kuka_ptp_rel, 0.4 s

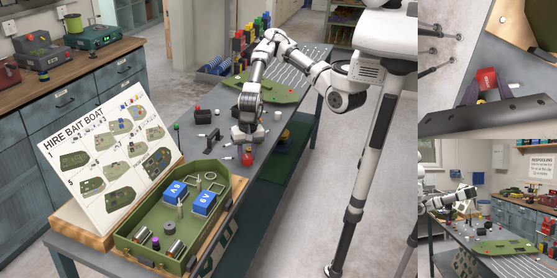R joints 30 107 -96 135 -81 74 -26, 515 204 36, 0 0 -100, 78 62 0, 37. Torso joints 629. Base. Camera 149 1178 790, 39 -74 -55, -89 -46 -2

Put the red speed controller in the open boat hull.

PTP_REL {A1 -8.16, A2 1.61, A3 6.40, A4 -8.61, A5 7.03, A6 5.63, A7 -12.37}
GRIP(26.9)
